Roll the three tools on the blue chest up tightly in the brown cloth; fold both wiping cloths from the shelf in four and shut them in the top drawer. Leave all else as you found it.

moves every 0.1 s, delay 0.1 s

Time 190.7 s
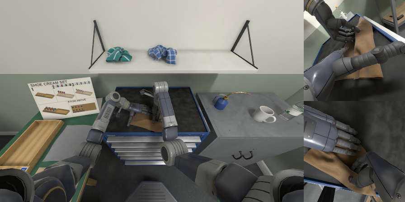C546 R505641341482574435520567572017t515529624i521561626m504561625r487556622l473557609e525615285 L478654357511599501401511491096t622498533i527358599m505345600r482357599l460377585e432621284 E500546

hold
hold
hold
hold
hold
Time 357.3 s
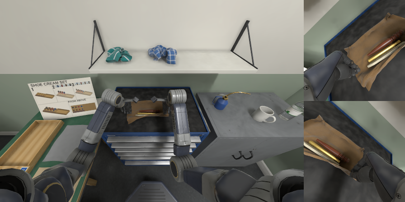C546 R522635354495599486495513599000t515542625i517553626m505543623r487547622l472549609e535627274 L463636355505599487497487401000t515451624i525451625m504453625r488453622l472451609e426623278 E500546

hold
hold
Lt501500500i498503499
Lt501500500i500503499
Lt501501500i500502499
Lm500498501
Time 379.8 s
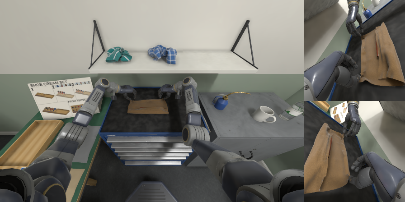C546 R522635391483597518410478536020t515530624i521564626m504564625r487565622l472567609e550607301 L464636389517597518409522464019t515470625i521436625m504436625r488435622l472433609e420601298 E500546

R500502498501486498500 L502502499501513502500
R499504498500491497500 L502504499500509503500
R499506499500496496500 L502506499500504504500
R499506499499498496500 L501507499499502505500
R499506499499499496500 L501507498499501505500
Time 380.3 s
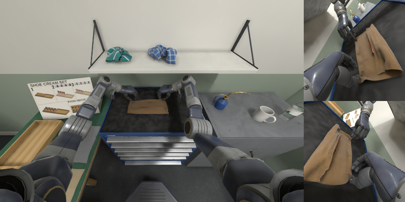C546 R522639391487598515404484522020t515530624i521564626m504564625r487565622l472567609e551601305 L464639389513598515404516478019t515470625i521436625m504436625r488435622l472433609e424596303 E500546

R499506499499499495500 L502507498499501505500
R499506498499499495500 L502507499499501504500
R500503499
hold
L500499498
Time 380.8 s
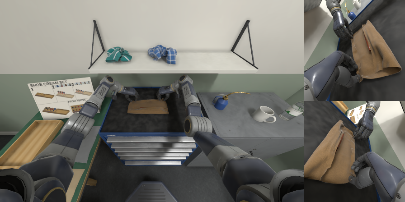C546 R522641391493599514403490521020t515530624i521564626m504564625r487565622l472567609e551600306 L465642389508599514403511479019t515470625i521436625m504436625r488435622l472433609e425595304 E500546

hold
hold
hold
R500499498
R499499497 L501499497
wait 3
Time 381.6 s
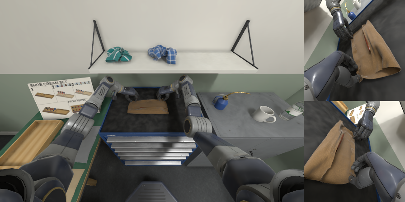C546 R521641391493599514403490521020t515530624i521564626m504564625r487565622l472567609e550600305 L465642389508599514403511479019t515470625i521436625m504436625r488435622l472433609e425596304 E500546

R500500500t500504500i500495500m500496500r500495500l500496500 L501498499t500495500i500504500m500504500r500504500l500505500
Rm500495500l500495500 Lt500494500i500505500m500505500r500505500
R501499500t500504500i500494500m500495500r500494500l500495500 L501498498i500505500m500505500r500505500l501505500
R501499499t500504500i500494500m500495500r500494500l501495500 Lt500495500i500506500m500505500r500505500l501505500
Rt500504500i500494500m500495500r500494500l501495500 Lt500495500i500506500m500505500r500505500l500505500
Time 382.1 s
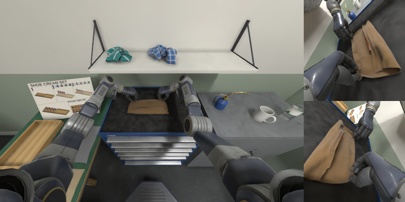C546 R521641391493599514403490521009t515534624i521558626m504559625r487558622l472561609e551599306 L465642389508599514403511479008t515464625i521442626m504441625r488441622l473440609e425596304 E500546

Rt500504500i500494500m500495500r500494500l500495500 Lt500495500i500506500m500505500r500505500l500505500
Rt500504500i500494499m500494500r500494500l500495500 Lt500495500i500506500m500505500r500506500l500505500
Rt500504500i500494499m500495500r500494500l500495500 Lt500495500i500506499m500505500r500505500l500505500
Rt500504500i500494499m500494500r500494500l500495500 Lt500494500i500506499m500505500r500506500l500505500
Rt500505500m500495500l500495500 Lm500505500r500505500l500505500
